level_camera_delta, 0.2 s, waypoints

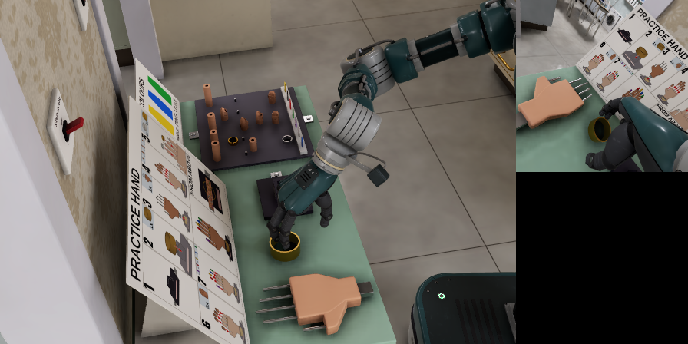R 33 848 728, -1 100 0, -88 -1 -47, 72, tips 15 3 124, 23 89 126, 7 91 125, -10 41 66, -22 39 60. Base. Camera 905, -4 69 72, 100 6 0

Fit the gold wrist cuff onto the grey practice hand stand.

R464495497501499499501t500500500i500501499m499499500r500500500l500500500 B500500500
